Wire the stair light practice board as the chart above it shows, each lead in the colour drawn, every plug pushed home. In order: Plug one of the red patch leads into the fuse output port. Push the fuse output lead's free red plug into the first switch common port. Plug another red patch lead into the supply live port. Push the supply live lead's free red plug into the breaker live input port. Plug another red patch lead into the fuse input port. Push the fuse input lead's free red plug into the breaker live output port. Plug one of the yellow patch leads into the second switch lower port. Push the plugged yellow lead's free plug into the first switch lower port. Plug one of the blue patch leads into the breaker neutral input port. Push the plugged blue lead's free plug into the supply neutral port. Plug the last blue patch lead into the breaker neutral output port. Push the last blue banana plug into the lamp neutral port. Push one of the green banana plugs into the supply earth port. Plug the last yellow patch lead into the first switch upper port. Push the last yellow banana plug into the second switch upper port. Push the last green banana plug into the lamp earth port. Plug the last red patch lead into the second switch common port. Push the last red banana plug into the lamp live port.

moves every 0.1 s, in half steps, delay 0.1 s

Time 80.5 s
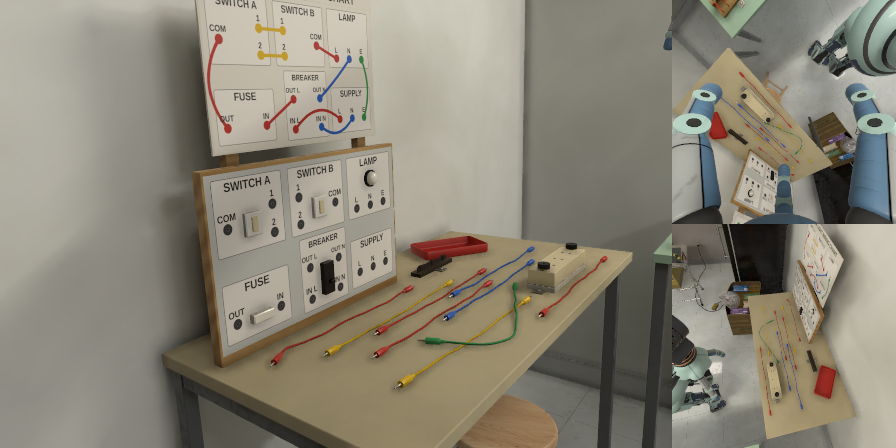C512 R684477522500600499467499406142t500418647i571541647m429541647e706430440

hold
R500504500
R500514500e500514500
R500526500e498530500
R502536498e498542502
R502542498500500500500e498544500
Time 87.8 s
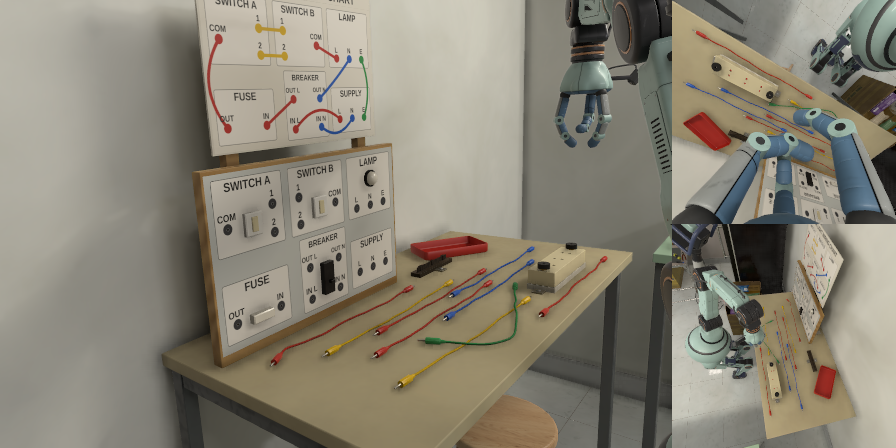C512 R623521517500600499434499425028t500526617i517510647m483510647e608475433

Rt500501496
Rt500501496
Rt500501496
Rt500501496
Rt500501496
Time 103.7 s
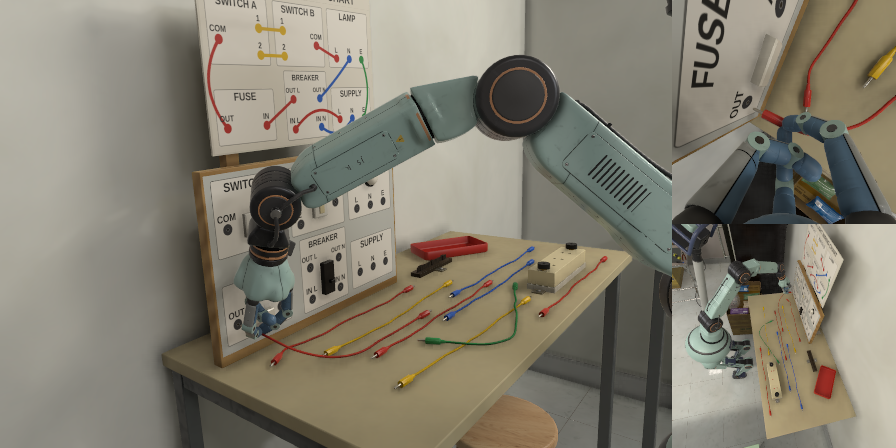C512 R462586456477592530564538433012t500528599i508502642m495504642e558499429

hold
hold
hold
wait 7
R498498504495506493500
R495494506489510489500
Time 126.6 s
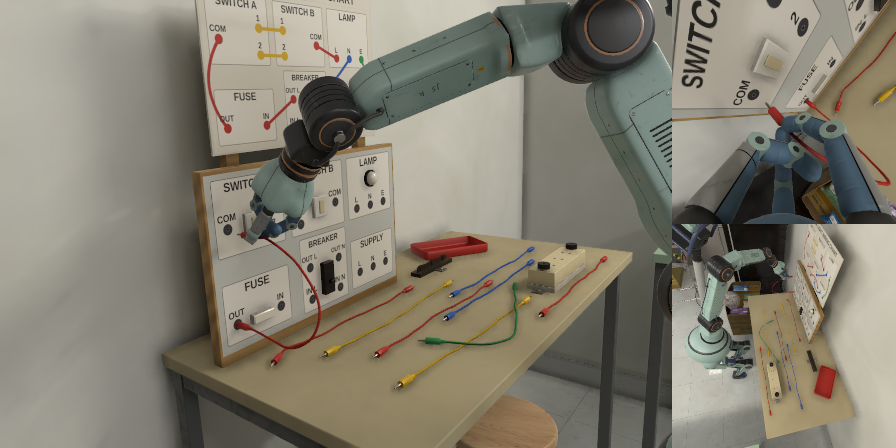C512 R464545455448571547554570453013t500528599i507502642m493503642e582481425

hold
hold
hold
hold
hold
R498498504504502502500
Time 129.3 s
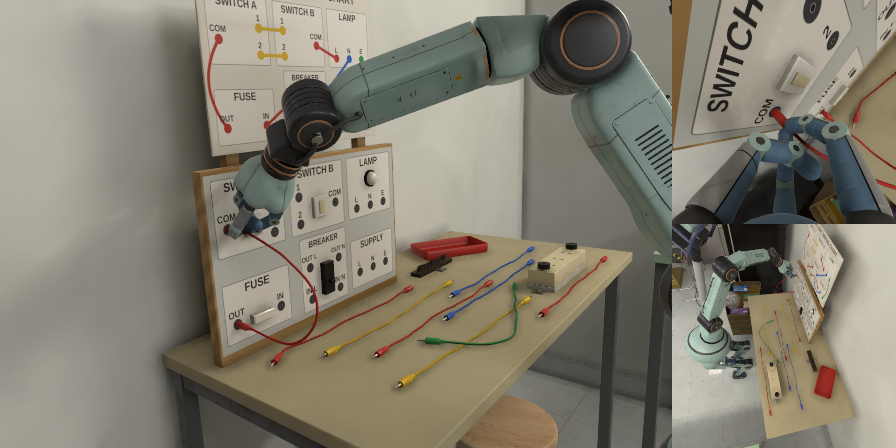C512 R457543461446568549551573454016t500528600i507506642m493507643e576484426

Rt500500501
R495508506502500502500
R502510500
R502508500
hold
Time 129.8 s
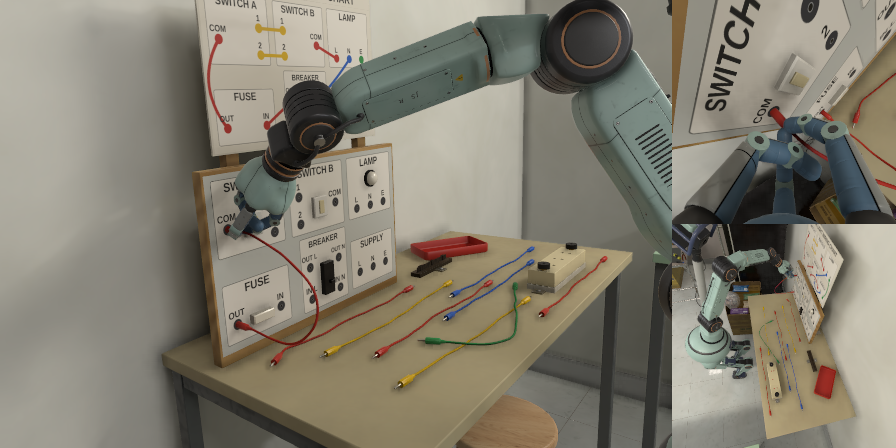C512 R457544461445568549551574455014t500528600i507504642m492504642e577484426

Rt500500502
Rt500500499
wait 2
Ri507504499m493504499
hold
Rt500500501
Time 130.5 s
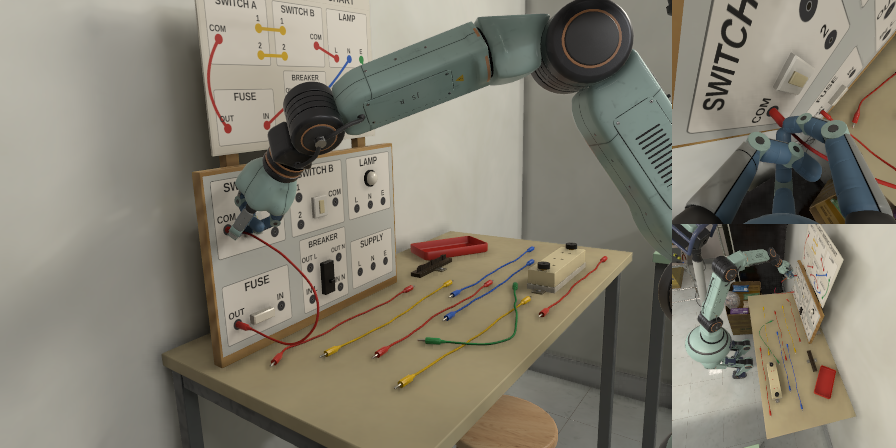C512 R457544461445568549550574455016t500528599i508504641m491505641e577484426

Rt500500502i509505501m492505500
Ri505503504m495503503
Rt500500502i500501503m500501503
Ri497499502m504498502
Rt500500498i498499502m504498502
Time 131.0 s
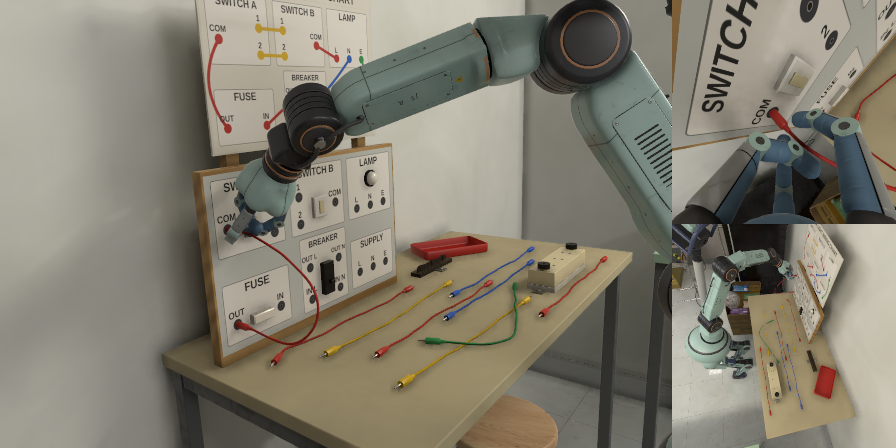C512 R457544461445568549550574455028t500528602i516509644m483510644e577484426

Ri500500503m501499503
hold
hold
hold
R507484495500500502500t500500501
R515466488497500506500t500500502
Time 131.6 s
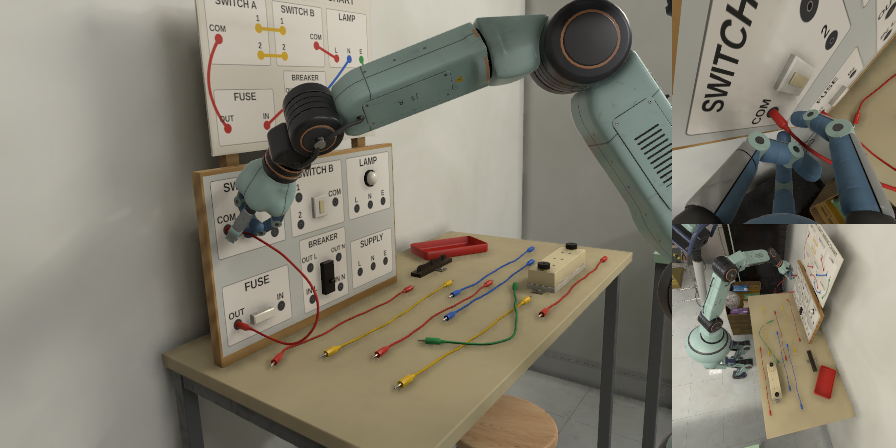C512 R457544461445568549550574455026t500528599i515509647m485508647e577484426

R536458482495502508500
R554466487495508506500t500500502
R566496519494518501500
R573530552492526495500
R571548570493532493500
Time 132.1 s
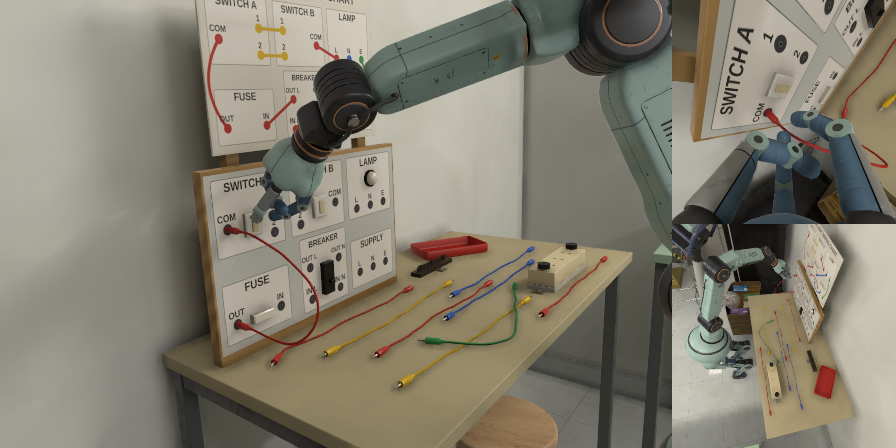C512 R470538462447567551543574447026t500528602i515509647m485508647e588479425

R571552574493536493500
R567552571494538495500
R565554573494540495500
R561554575496542496500
R562556577496544498500
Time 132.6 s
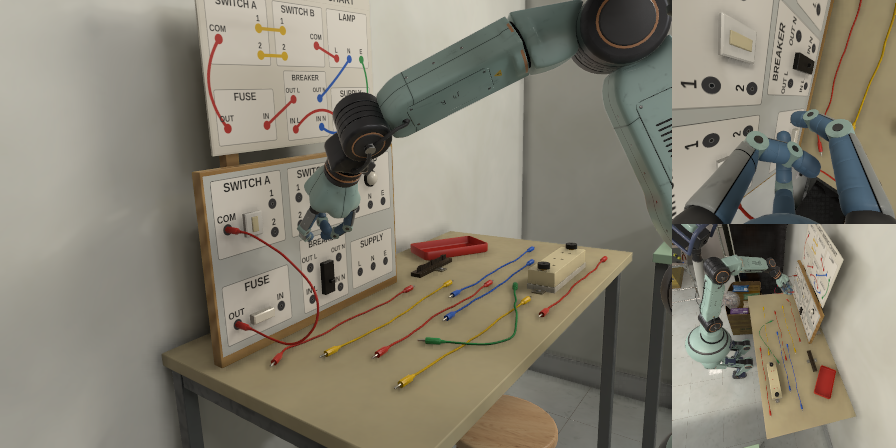C512 R490553483470573561524568431026t500528602i515509647m485508647e590478428

R563554575498544498500
R563556575500542498500
R561556575500542498500
R561556575502542498500
R559556574502540496500
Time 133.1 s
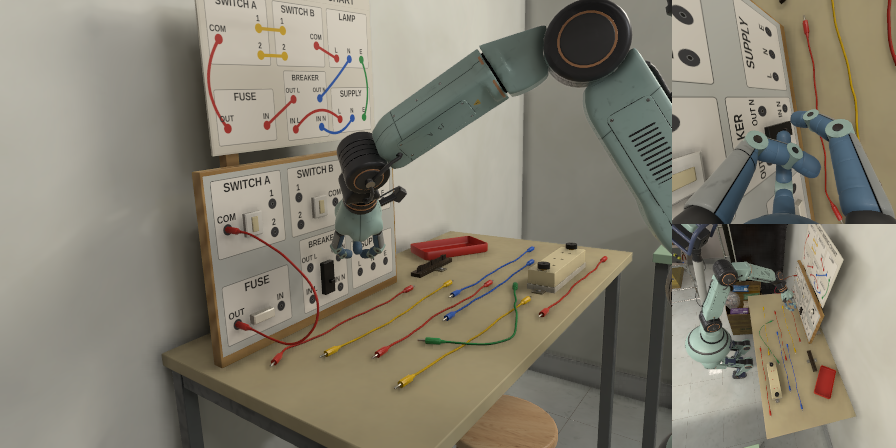C512 R507568504497574567496567426026t500528602i515509647m485508647e583483433

R559558574504540496500
R559560572504538496500
R557564570504536496500
R546560557504528496500
R536558544502522496500
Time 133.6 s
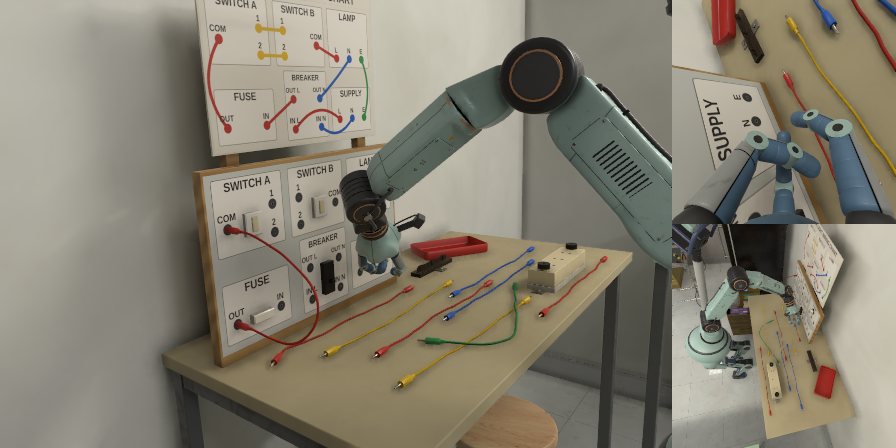C512 R524585524523572566472570434026t500528602i515509647m485508647e573492444

R520546524500512496500
R507538509498506496500
R500520502
hold
hold
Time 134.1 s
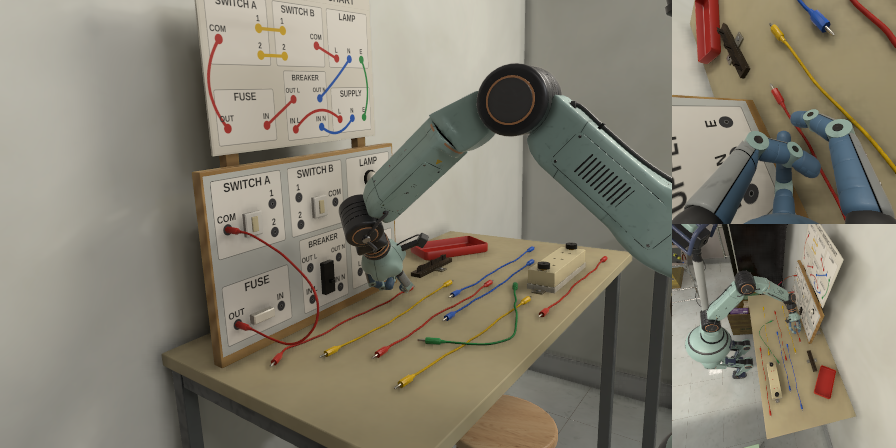C512 R528594529531571563469571436026t500528602i515509647m485508647e568499450

hold
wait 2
R509506515500498500500
R517512530
R520514536500498500500
R519516534
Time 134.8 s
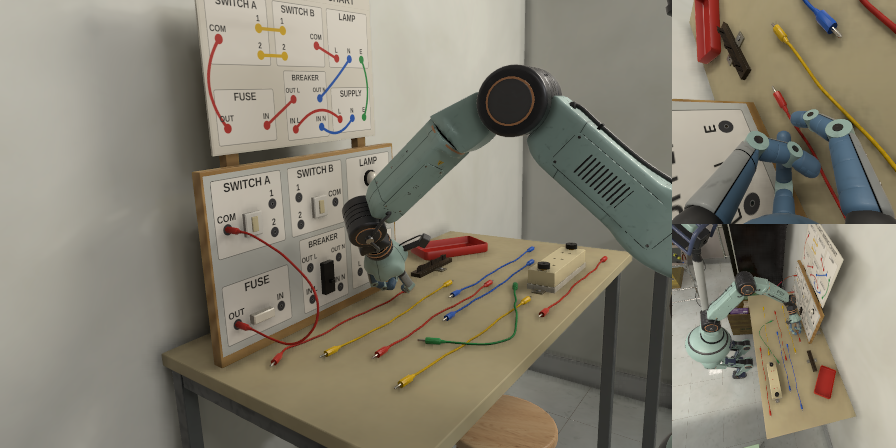C512 R529596532530571564470571436026t500528602i515509647m485508647e568500452

R512520521500498500500
R505524509
R502524502
R502520500
R502516500i500503501m499503501
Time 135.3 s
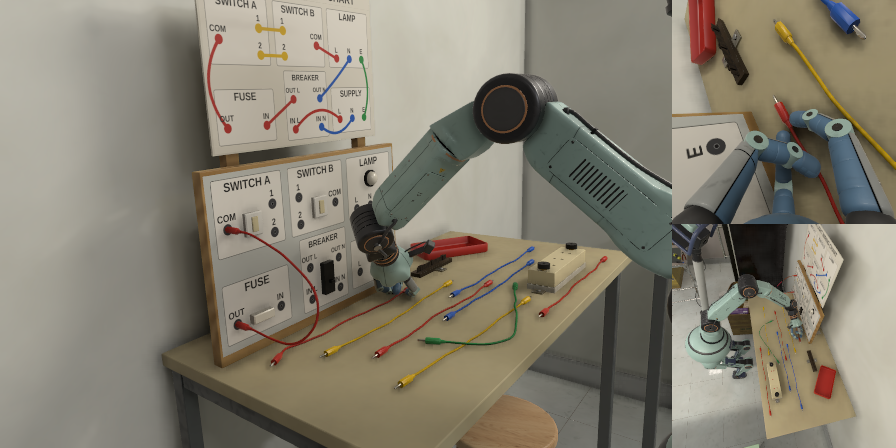C512 R532601537529571564470571436024t500528602i515507646m486506646e568502455

Ri501508503m499508502
Ri502513504m499514502
Ri503516504m497516503
Rt500500499i489506501m510506501
R500514502t500500498i484496491m517497491
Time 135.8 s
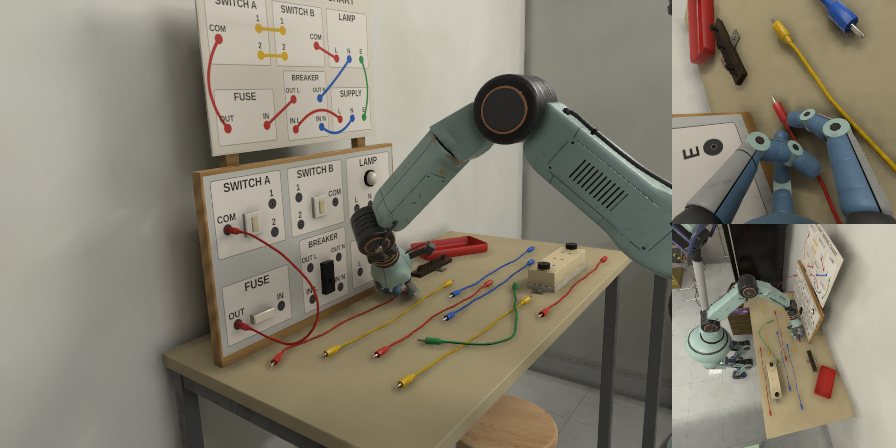C512 R532601536529571564470571436023t500528602i514505645m485505646e567502455

Rm517497491
Ri492499495m508500495
Rt500500501i493502497m504504499
Rt500500502m503505500
Ri492502497m503505500
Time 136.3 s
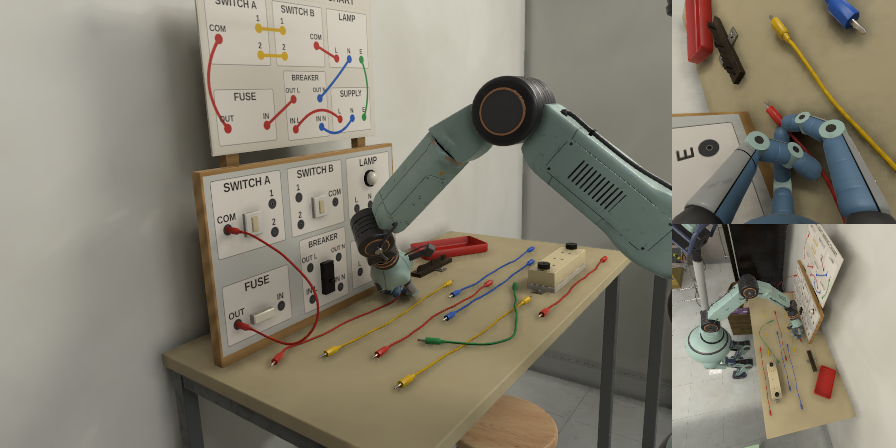C512 R532602537529571564470571436014t500528600i508501642m491502642e567503455

Ri493501497m502505501
Rt500500498m501504501
Rt500500497m500504501
Ri494501498m500504502
Ri495501498m499505502
Rm498505502
R500502500t500500501i496501498m497505502
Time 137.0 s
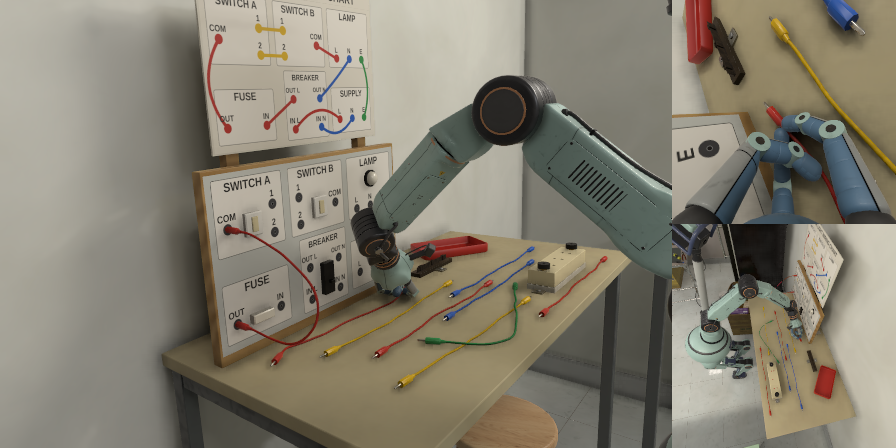C512 R532602536529571564470571436014t500528599i507502642m491502642e567503455

R500486500502498502500t500500502i497501499m496505503
R504464496502496504500i498501499
R524444482499488506500t500500502i486496491m515498493
R546438463497480506500
R564442446493472505500t500500498
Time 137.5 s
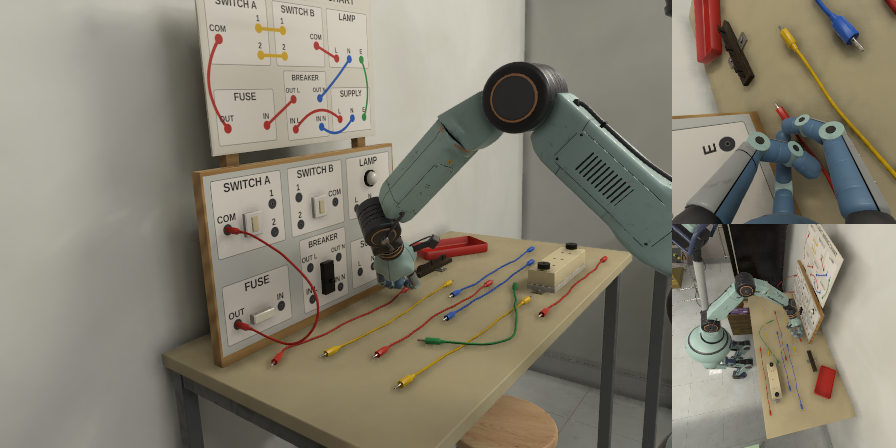C512 R534595535524571566471570434014t500528601i503502640m489506644e573496451

R577448436491468507500i491499494
R584456430491466507500
R586460428493466509500
R586462426497466510500
R578466428499466512500t500500501m504495496
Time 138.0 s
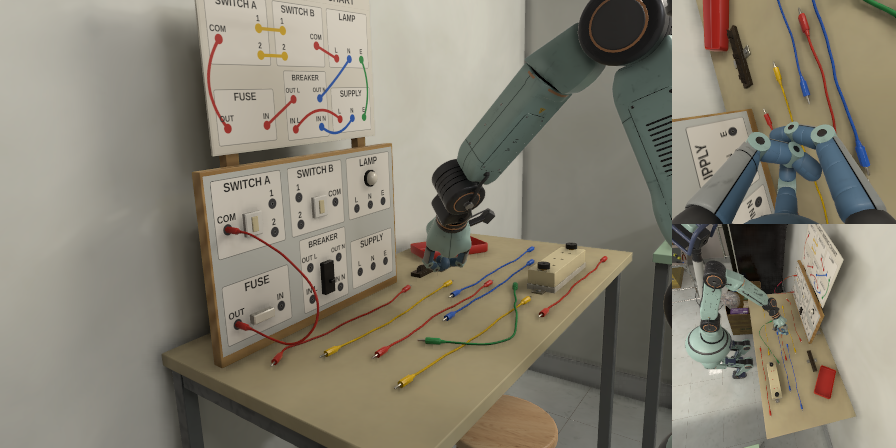C512 R554581518498576565488564424014t500528599i492495631m498507641e600476430

R543474434501464512500
R499486450501460512500t500500502
R447508484497454512500t500500502
R411524523495452512500
R397534544495452512500t500500498
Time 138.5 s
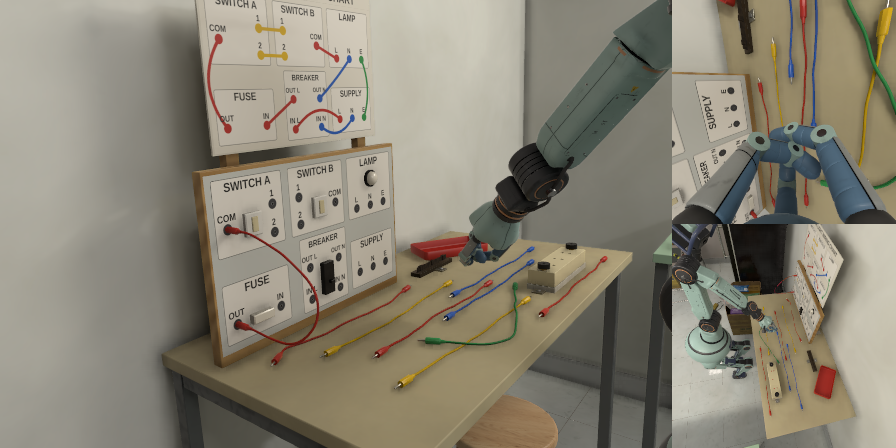C512 R559576503466574558509564424014t500528601i492495631m498507640e614472412

R395532547497454512500
R397530548499456514500
R402530550499460514500
R416528550501468512500
R435522544501478510500t500500501
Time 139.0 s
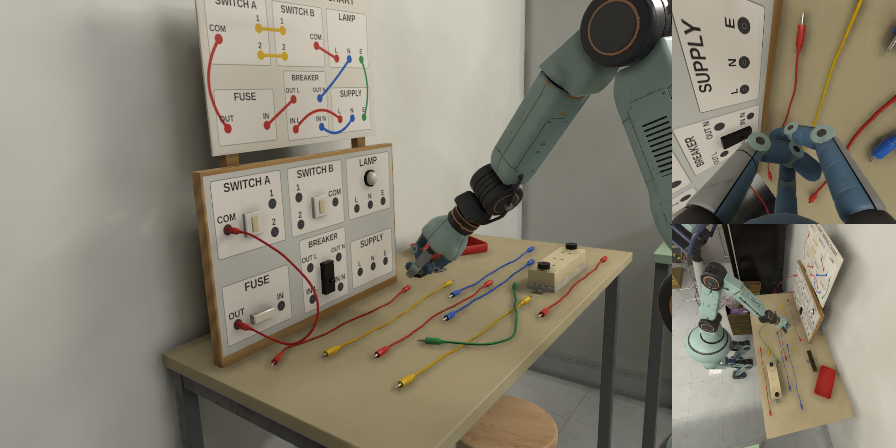C512 R531584514438571535533564431014t500528599i492495631m498507640e598478438

R458514532501488508500t500500502
R476508522502494504500
R489504511502498502500t500500502
hold
Rt500500498
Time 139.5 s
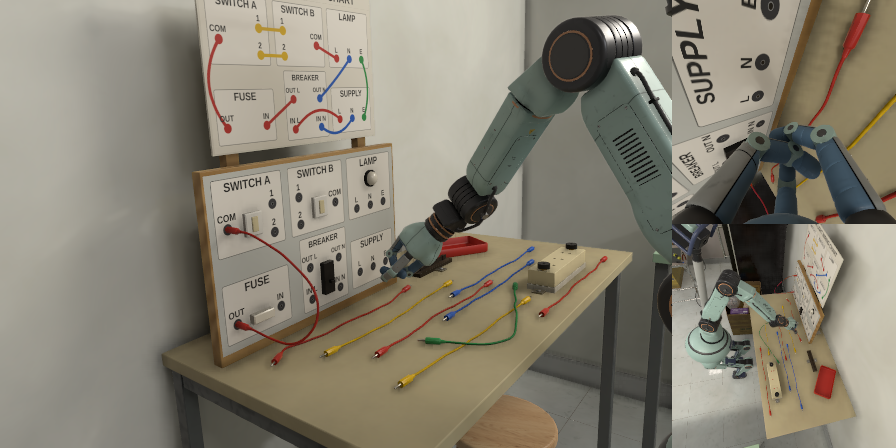C512 R520588521431567528538566435014t500528602i492495631m498507640e592484449

hold
hold
Ri512508510m486503506
Rm487502506
Rt500500501i513507510
Ri514508509
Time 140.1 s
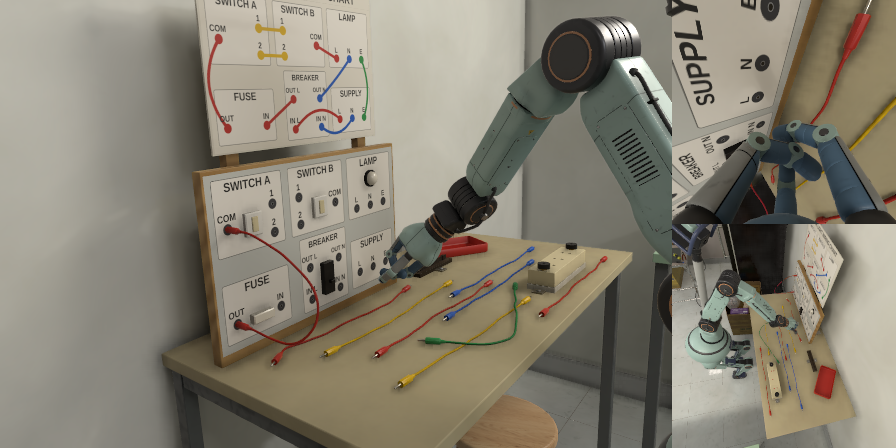C512 R520588521431567528538566435013t500528600i498499637m490509645e592484449

Rt500500502i513507507
Rt500500502
hold
Rt500500498
hold
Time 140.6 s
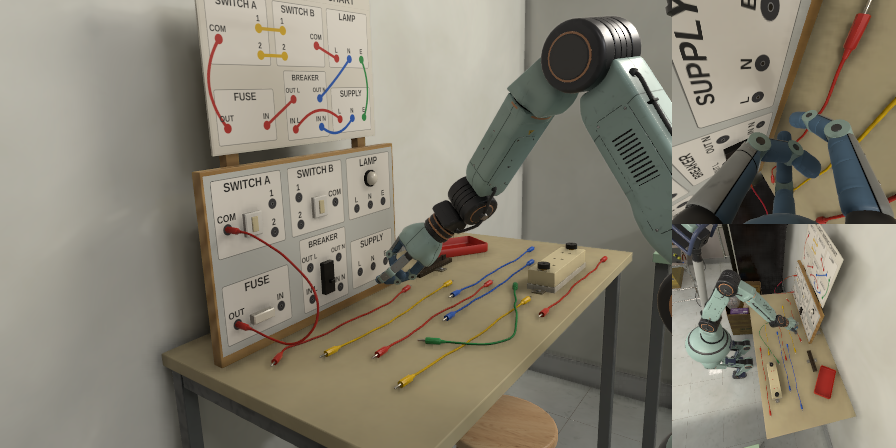C512 R520588521431567528538566435025t500528601i515509647m486509646e592484449

hold
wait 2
R507506507498506498500t500500501
R513512511499514494500
R511512509499526488500t500500502
R506506505500538484500t500500502
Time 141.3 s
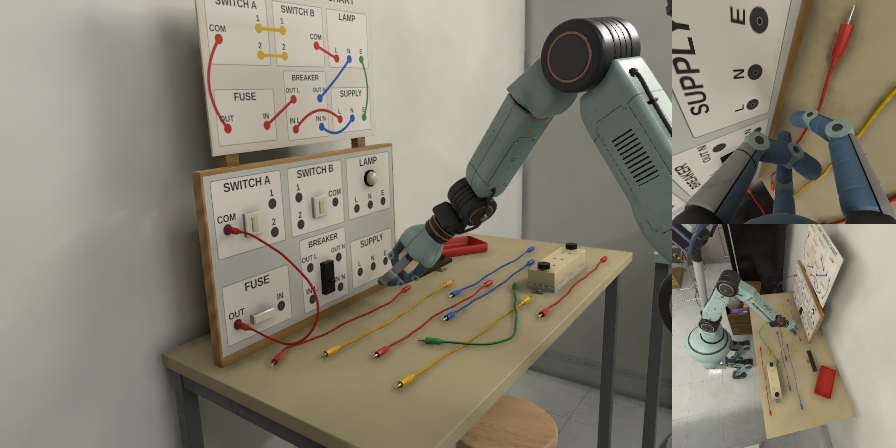C512 R522589523435569533535565432025t500528600i515509647m486509646e592485449

R502504502500548482500
R502506502500554480500
R502506502500556480500
R500504502504556482500
R500504502506558483500
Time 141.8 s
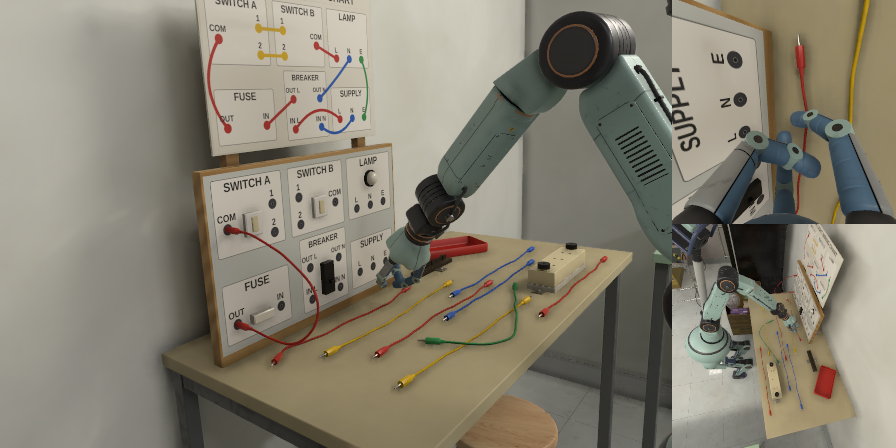C512 R524591524470577556511561421026t500528602i515509647m486509646e588484443

R500506502506558483500
R500506504508558483500
R502506504510556485500
R502506504509550487500
R502506504507542489500
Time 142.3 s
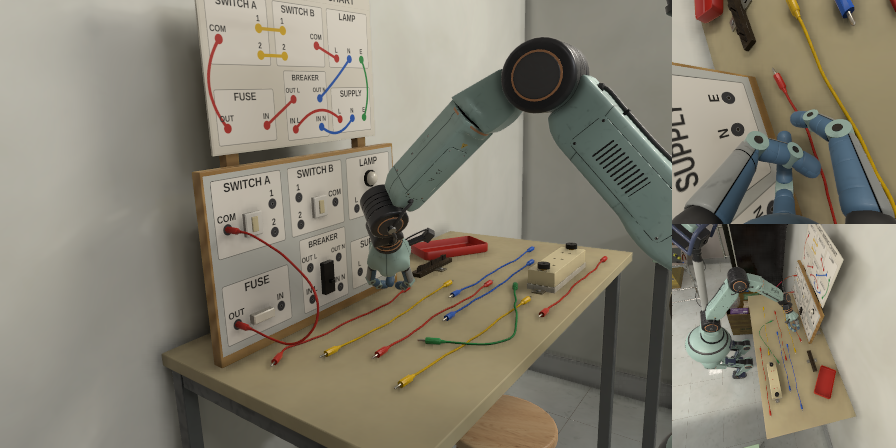C512 R525592526514574566479567429026t500528602i515509647m486509646e575491446

R505510507505528492500
R511510509505516494500
R509506507502508498500
hold
hold
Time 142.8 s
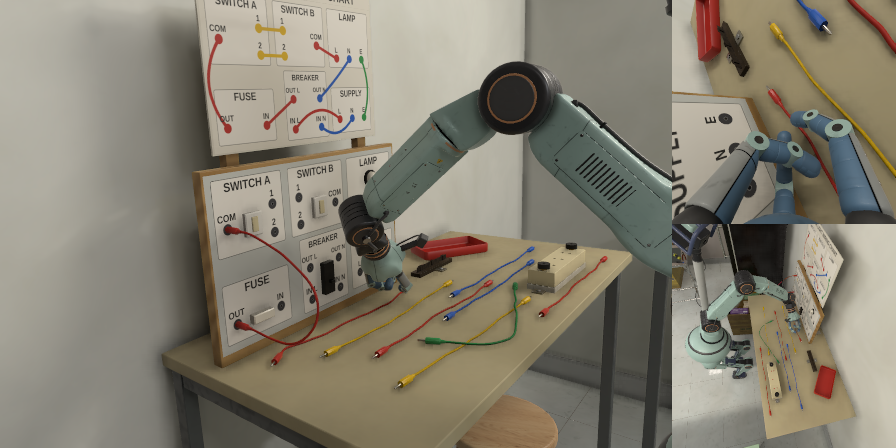C512 R527594527530571564469571436026t500528602i515509647m486509646e568499449

hold
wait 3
R508508519500498500500
R516514536
R520516542500498500500
R518516538500496500500
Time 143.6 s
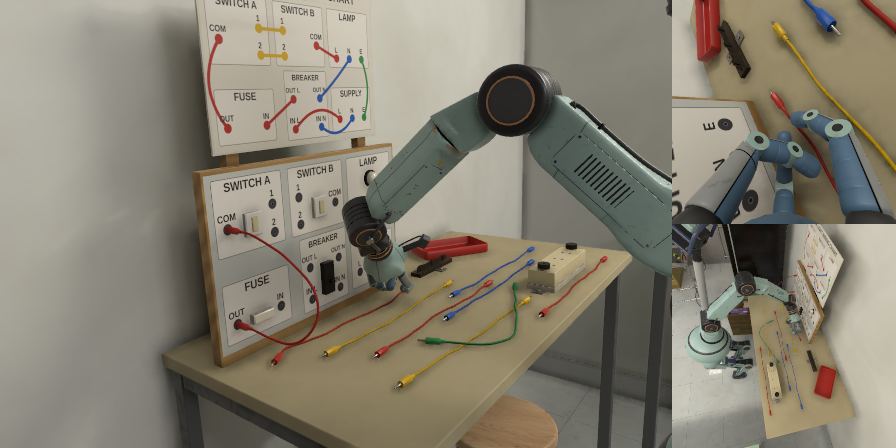C512 R529596531530571564470571436026t500528602i515509647m486509646e568500451

R514520524
R507524511
R502524502
R500522500
Ri500504501m498503502
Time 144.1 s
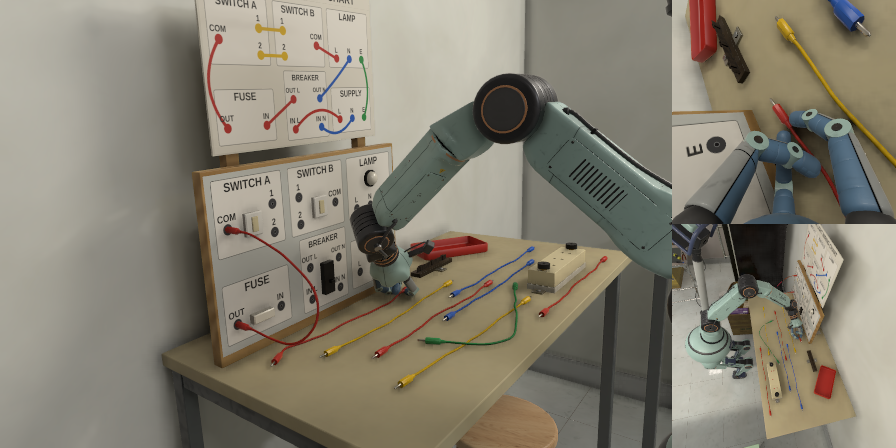C512 R532601537529571565471571435024t500528602i515506646m486507645e568502455

Ri501510502m497508503
R502512504i501515503m498513504
Ri503517504m498516504
Rt500500498i488506500m511505500
Ri483498492m516496492
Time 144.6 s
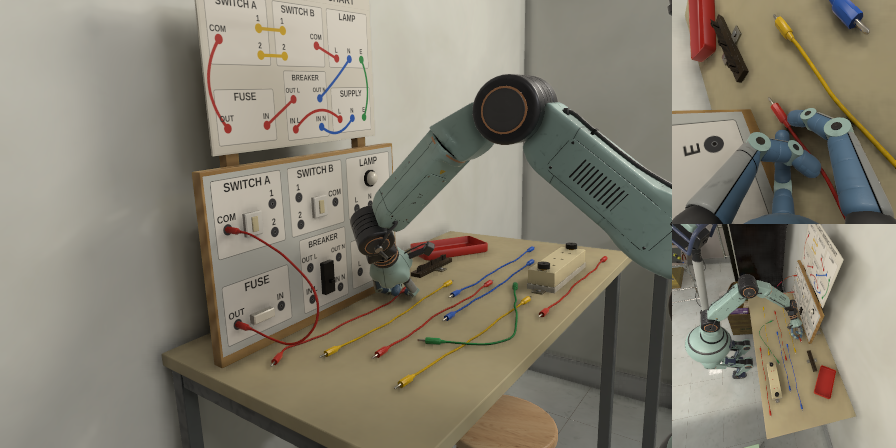C512 R531601537528571565471571436023t500528602i515505646m486506645e567502455

hold
Ri492501495m508499495
Ri495505498m506502497
Rt500500501i496506500
Rt500500502m506502498
